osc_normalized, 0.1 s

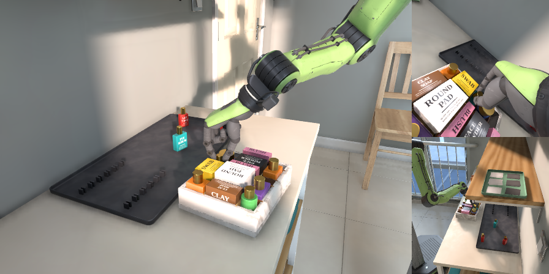R 378 -400 865, 2 -2 -100, 70 -71 3, 3, tips 16 35 124, 16 61 125, 7 45 62, -10 43 56. Base. Camera 711 115 1189, -45 -79 -41, -86 50 -1

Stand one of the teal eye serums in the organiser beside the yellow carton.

[0.000, 0.000, 0.006, 0.000, 0.000, 0.000, 1.00, -0.006, -0.031, 0.013, 0.000, 0.031, 0.012, 0.000, 0.000, 0.000, 0.000, 0.000, 0.000, 0.000, 0.000, 0.000]
